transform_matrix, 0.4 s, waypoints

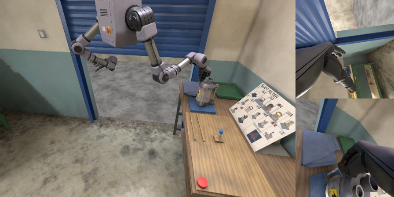R 562 -309 1070, 5 1 -100, 100 8 5, 7, tips 12 34 123, 21 58 125, 5 55 124, -12 41 57, -27 39 53. L -87 463 1054, -83 26 -49, -21 -96 -16, 96, tips 15 12 123, 26 -105 124, 5 -106 125, -16 -106 122, -40 -102 103. Base. Camera -399 -910 1543, 48 69 -54, 83 -56 1
right matrix: -0.075 0.996 0.046 0.562 0.997 0.075 0.008 -0.309 0.004 0.047 -0.999 1.070; gripper: 0.007; thumb: 0.012 0.034 0.123; index: 0.021 0.058 0.125; middle: 0.005 0.055 0.124; ring: -0.012 0.041 0.057; little: -0.027 0.039 0.053
left matrix: 0.513 -0.210 -0.832 -0.087 0.029 -0.965 0.262 0.463 -0.858 -0.159 -0.489 1.054; gripper: 0.096; thumb: 0.015 0.012 0.123; index: 0.026 -0.105 0.124; middle: 0.005 -0.106 0.125; ring: -0.016 -0.106 0.122; little: -0.040 -0.102 0.103
base: 0.000 0.000 0.000

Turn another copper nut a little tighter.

right matrix: 0.228 0.972 0.050 0.564 0.974 -0.228 -0.010 -0.309 0.002 0.051 -0.999 1.071; gripper: 0.000; thumb: 0.021 0.072 0.103; index: 0.019 0.038 0.115; middle: 0.005 0.039 0.114; ring: -0.012 0.042 0.056; little: -0.027 0.039 0.051
left matrix: 0.514 -0.210 -0.832 -0.087 0.029 -0.965 0.261 0.464 -0.857 -0.159 -0.490 1.054
